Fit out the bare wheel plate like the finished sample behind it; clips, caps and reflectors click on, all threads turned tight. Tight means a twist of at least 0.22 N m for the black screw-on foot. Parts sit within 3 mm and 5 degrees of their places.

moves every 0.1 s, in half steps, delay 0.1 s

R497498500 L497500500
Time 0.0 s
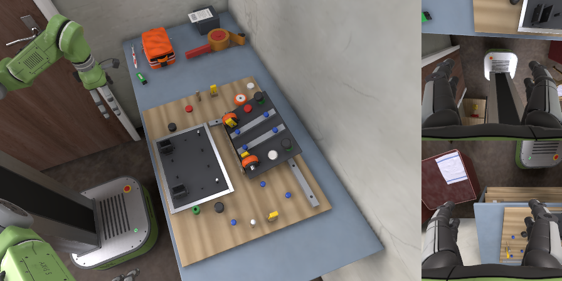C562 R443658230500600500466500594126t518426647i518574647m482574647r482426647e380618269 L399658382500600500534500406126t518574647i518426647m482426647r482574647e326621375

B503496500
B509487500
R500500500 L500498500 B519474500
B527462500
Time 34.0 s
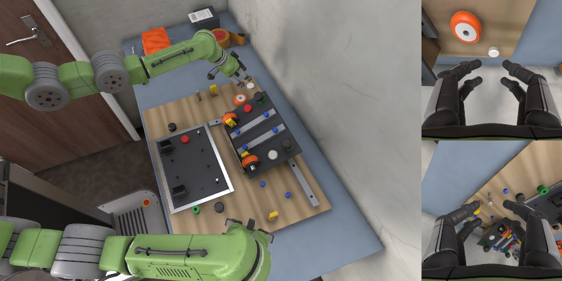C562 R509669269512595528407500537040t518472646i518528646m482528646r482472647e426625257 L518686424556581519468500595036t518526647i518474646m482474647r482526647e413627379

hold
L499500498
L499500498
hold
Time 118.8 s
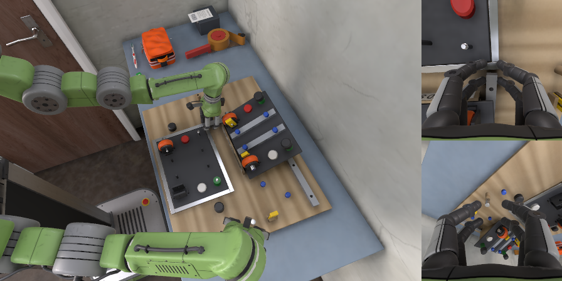C562 R507673271511595529407500536035t518475646i518526646m482525647r482475646e424628259 L481704381482598496476500597014t518514647i518485646m482482647r482518647e417631367

Lt500495500
Lt500495500i500505500
Lt500495500i500505500
Lt500496500i500505500r500500501
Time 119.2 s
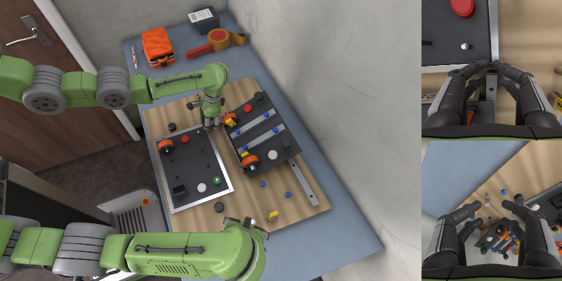C562 R507673271511595529407500536035t518475646i518526646m482525647r482475646e424628259 L481704381482598496476500597002t518508647i518490646m482482647r482519647e417631367

Li500505500r500500501
Lt500490495i500514493m500516494r500485495
Lt500496497i500507496m500509497r500492497
Lt500498498i500503497m500505498r500495498
Li500503498r500496498
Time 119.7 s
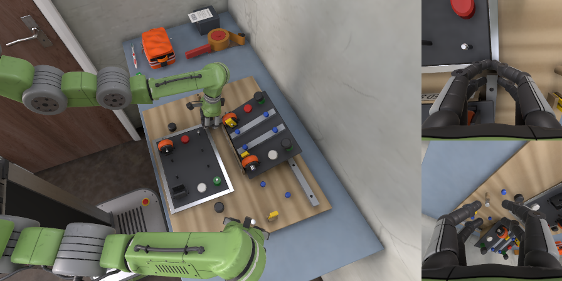C562 R507673271511595529407500536035t518475646i518526646m482525647r482475646e424628259 L481704381482598496476500597000t518505646i518493646m482484646r482518647e417631367

hold
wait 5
L490498516
L484498534
L480498545
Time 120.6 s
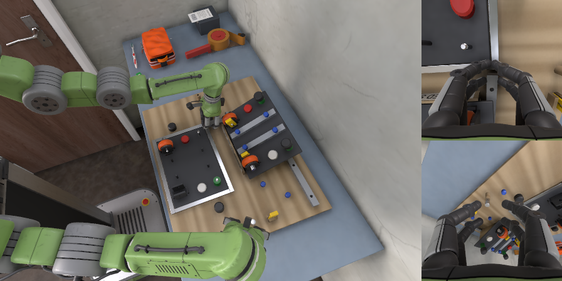C562 R507673271511595529407500536035t518475646i518526646m482525647r482475646e424628259 L480704383482598496476500597000t518505646i518493646m482484646r482519646e416632369

L482498544i500503499
L478498542
L472498539
L463498531
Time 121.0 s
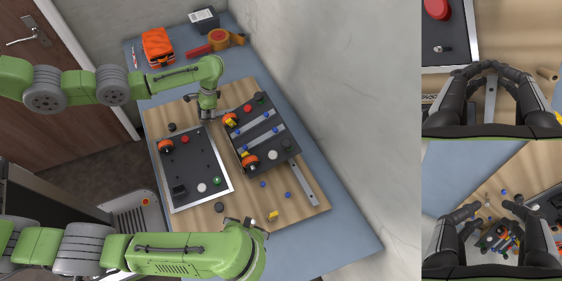C562 R507673271511595529407500536035t518475646i518526646m482525647r482475646e424628259 L477704391482598495476500597000t518505646i518492646m482484646r482518646e414633372

L455498522500504500500
L446498511500506500500
L443498503500510500500
L442500499501510502500
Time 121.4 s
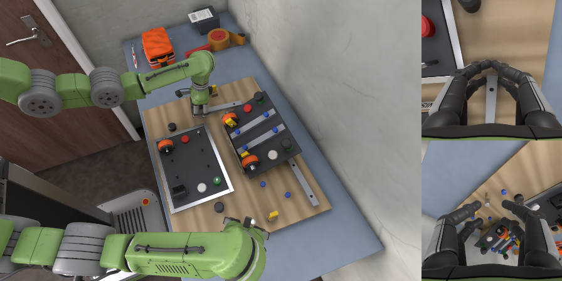C562 R507673271511595529407500536035t518475646i518526646m482525647r482475646e424628259 L467704396482598496479500598000t518505646i518492646m482484646r482518646e404638372

L446500498501510502500
L465500498
L486498499498504501500
hold
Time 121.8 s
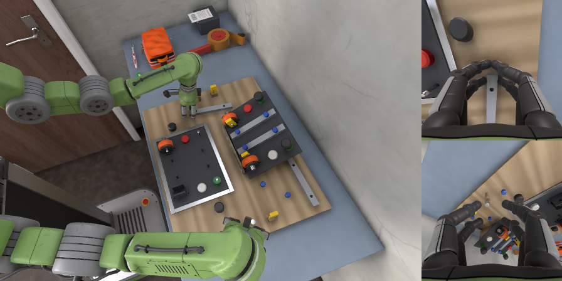C562 R507672271511595529407500536035t518475646i518526646m482525647r482475646e424628259 L459704396482598497484500599000t518505646i518492646m482484646r482519646e398641370

hold
hold
hold
hold
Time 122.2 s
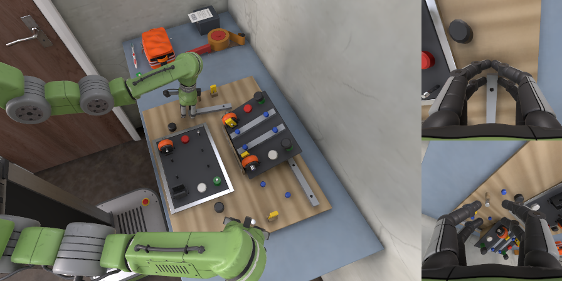C562 R507673271511595529407500536035t518475646i518526646m482525647r482475646e424628259 L459704396481598497485500599000t518505646i518492646m482484646r482519646e398641370

Lt500500499i500502499m500504499r500496499
Lt500508501i500494500m500499500r500500499
Lt500516501i500486501m500493500r500504500
Lt500517501i500484501m500492500r500506500
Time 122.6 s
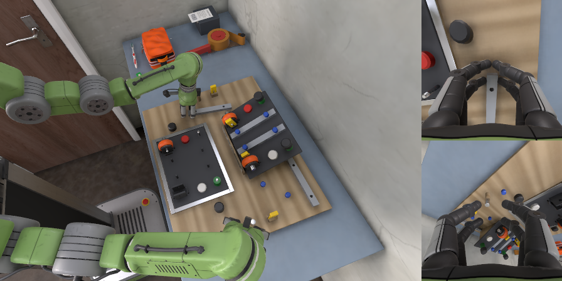C562 R507673271511595529407500536035t518475646i518526646m482525647r482475646e424628259 L459704395481598497485500599010t518513647i518487646m482482646r482520646e398641370

Lm500493500
hold
Lm500499500r500501500
hold
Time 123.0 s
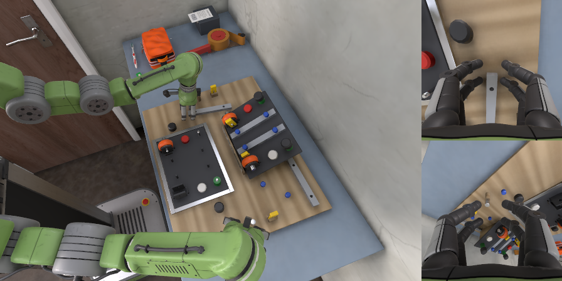C562 R507673271511595529407500536035t518475646i518526646m482525647r482475646e424628259 L459704395481598497485500599033t518525647i518476647m482475646r482525646e398641370

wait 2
L504474502500500497500
L515450503501500494500t500501500i500498500m500499500r500501500
L546446508503500487500
L574462511503500482500
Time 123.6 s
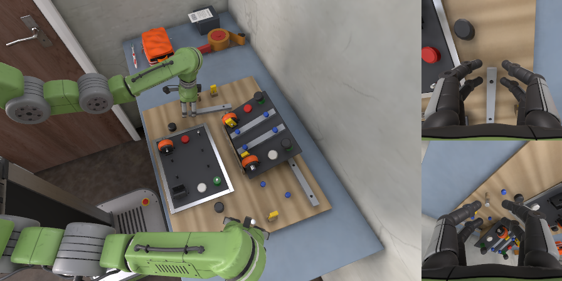C562 R507672271511595529407500536035t518475646i518526646m482525647r482475646e424628259 L463697396486599498485500599035t518525647i518475647m482475646r482525646e400638371

L590480514503500479500m500499500r500501500
L585496515503500479500
L561512511503502485500
L536520506502502490500
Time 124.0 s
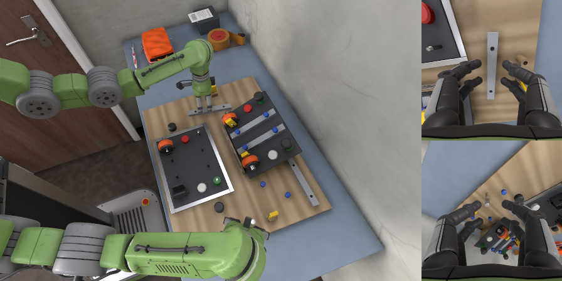C562 R507673271511595529407500536035t518475646i518526646m482525647r482475646e424628259 L479695399497600499485500599036t518525647i518474647m482474646r482526646e407635373

L514516501
hold
hold
hold
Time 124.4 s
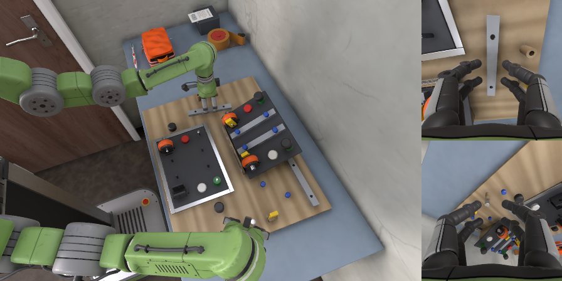C562 R507672271512595529407500536035t518475646i518526646m482525647r482475646e424628259 L482698399500600500486500599036t518525647i518474647m482474646r482526646e410635373

hold
L497518503t500497500i500504500m500502500r500497500
L497534503499498498500t500496499i500505499m500504499r500496499
L496538501t500489497i500515495m500514496r500486496
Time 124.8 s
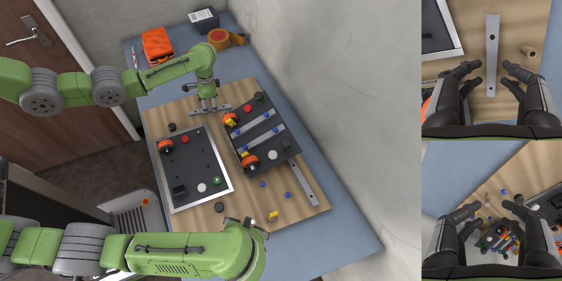C562 R507673271511595529407500536035t518475646i518526646m482525647r482475646e424628259 L482701399500600500485500599031t518523647i518477647m482476646r482524646e409636373

L497528500500500497500t500499500i500502500m500501500r500499500
L497516500t500493498i500510497m500509498r500490498
Lt500504501i500494502m500495502r500504502
L498500501500500500500i500494502m500496502r500504502
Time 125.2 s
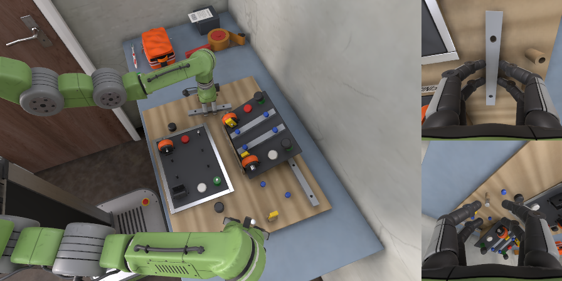C562 R507672271511595529407500536035t518475646i518526646m482525647r482475646e424628259 L482705399501600500485500599019t518518645i518483645m482482645r482517645e409638373

Lt500499500i500501500m500502500r500498500
L499498498t500488496i500517494m500517494r500484494
Lt500480492i500530487m500528487r500472487
Lt500501500i500500501m500501500r500499500
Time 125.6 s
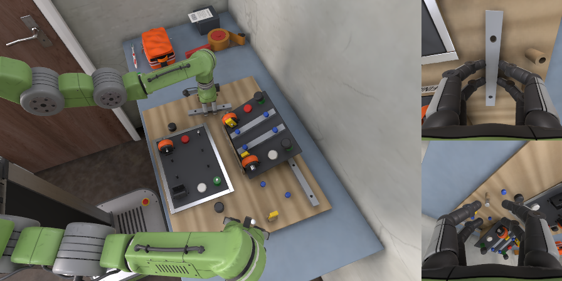C562 R507673271511595529407500536035t518475646i518526646m482525647r482475646e424628259 L482706399500600500485500599017t518517645i518484645m482484645r482516645e409637373

Lt500493498i500511497m500512497r500487496
Lt500484494i500523490m500523490r500476490
Lt500480491i500529485m500529485r500470485
Lm500529485r500471485
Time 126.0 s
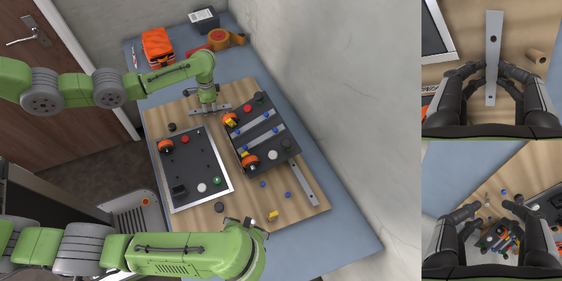C562 R507672271511595529407500536035t518475646i518526646m482525647r482475646e424628259 L482706399500600500485500599016t518516645i518484646m482483646r482516645e409637373

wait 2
L497496500
L497490500
L497480500
L498466501
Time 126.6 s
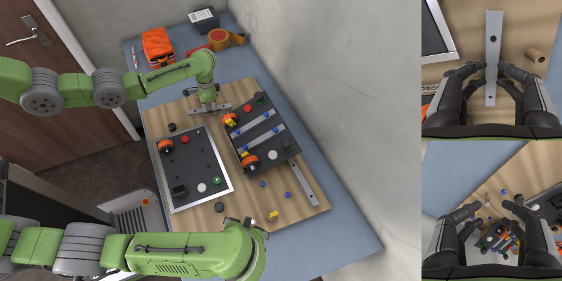C562 R507673271511595529407500536035t518475646i518526646m482525647r482475646e424628259 L482704399501600500485500599016t518516645i518484645m482484645r482515645e409637373

L497460500
L497470500
L497488500
hold
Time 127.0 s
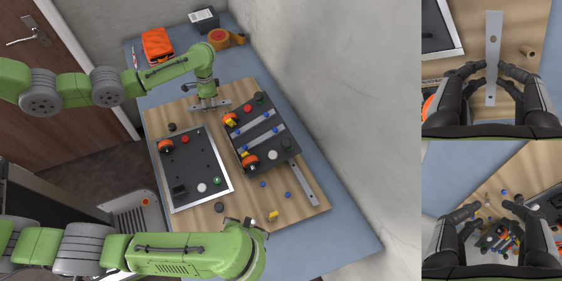C562 R507672271511595529407500536035t518475646i518526646m482525647r482475646e424628259 L482698399501600500485500599016t518516645i518484645m482484645r482515645e409636373

hold
L490458482500498500500e495502491
L481422459500494500500e486498480
L471414433500492500500
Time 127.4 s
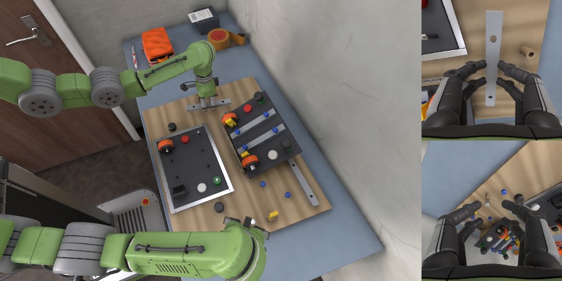C562 R507673271511595529407500536035t518475646i518526646m482525647r482475646e424628259 L481694397501600500484500599016t518516645i518484645m482484645r482515645e408636373

L461436413500490500500
L455462399498490501500
L456480394498488501500
L456500394498488504500
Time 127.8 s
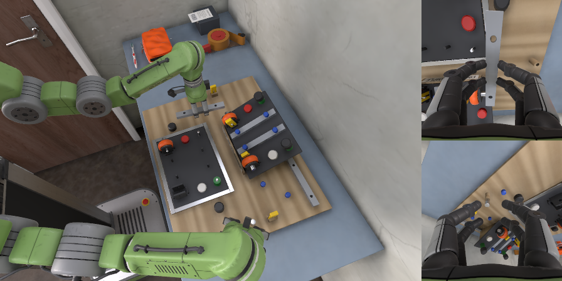C562 R507672271511595529407500536035t518475646i518526646m482525647r482475646e424628259 L474682380501600500478500597016t518516645i518484645m482484645r482515645e400636365

L456516394498490504500
L457532395498490501500
L458542402498490501500
L463550419498492501500
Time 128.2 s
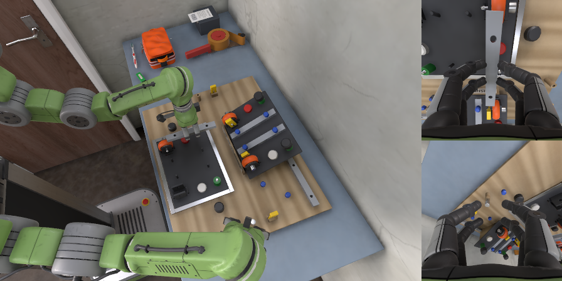C562 R507673271511595529407500536035t518475646i518526646m482525647r482475646e424628259 L465686359500600501470500595016t518516645i518484645m482484645r482515645e391639356

L472550438497494500500
L484542462497496500500
L489530481
L495514494
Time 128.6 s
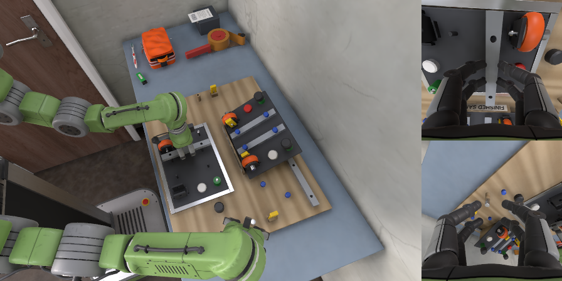C562 R507673271511595529407500536035t518475646i518526646m482525647r482475646e424628259 L461696347500600500466500594016t518516645i518484645m482484645r482515645e384644352

L496506498
hold
hold
hold
L498502501502500499500
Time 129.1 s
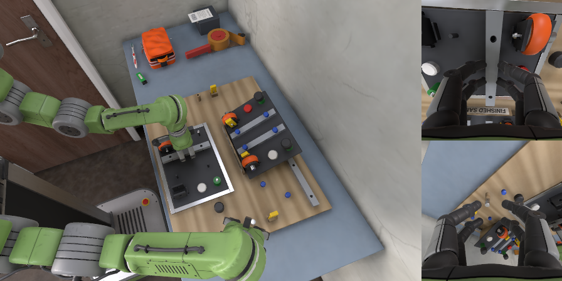C562 R507673271511595529407500536035t518475646i518526646m482525647r482475646e424628259 L460697347500600499466501594016t518516645i518484645m482484645r482515645e384644352

L498506501
L497510500
L497510500
L497508500
